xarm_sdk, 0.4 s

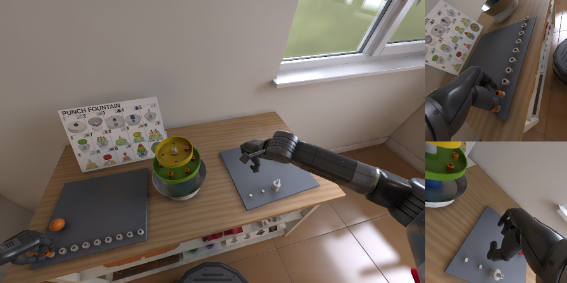R 475 -138 918, 0 0 -100, 94 35 0, 25, tips 16 19 106, 16 75 107, 6 44 74, -10 41 66, -21 39 60. L 200 555 789, 0 0 -100, -86 51 0, 4, tips 15 -32 124, 16 -59 126, 7 -44 71, -9 -40 63, -20 -39 57. Base. Head 0 46. Camera 72 1 1460, 69 0 -72, 0 -100 0
right.set_servo_cartesian([474.6, -138.5, 918.4, -179.7, 0.1, 110.4])
right.set_gripper_position(224)
right.move_thumb(16.0, 18.8, 106.1)
right.move_index(16.4, 74.6, 107.2)
right.move_middle(6.3, 43.5, 74.3)
right.move_ring(-9.8, 40.7, 65.6)
right.move_little(-21.0, 39.3, 59.6)
left.set_servo_cartesian([200.0, 554.9, 789.5, -179.9, 0.1, -120.5])
left.set_gripper_position(38)
left.move_thumb(15.1, -32.3, 124.5)
left.move_index(16.0, -59.3, 125.9)
left.move_middle(6.5, -43.8, 71.2)
left.move_ring(-9.5, -40.2, 62.8)
left.move_little(-20.5, -38.8, 56.9)
base.move(0.0, 0.0, 0.0)
head.move(-0.1, 46.0)

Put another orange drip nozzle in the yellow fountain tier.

right.set_servo_cartesian([474.2, -138.4, 918.6, -179.8, 0.1, 110.4])
right.set_gripper_position(226)
right.move_thumb(16.0, 18.5, 106.6)
right.move_index(16.2, 74.5, 107.2)
right.move_middle(6.4, 43.5, 74.4)
right.move_ring(-9.8, 40.7, 65.5)
right.move_little(-21.4, 39.2, 59.0)
left.set_servo_cartesian([208.1, 544.6, 829.9, -179.8, 0.0, -121.5])
left.set_gripper_position(0)
left.move_thumb(16.0, -41.6, 122.1)
left.move_index(17.0, -49.3, 123.0)
left.move_middle(6.6, -43.9, 66.2)
left.move_ring(-10.4, -40.1, 58.0)
left.move_little(-20.4, -38.8, 53.2)
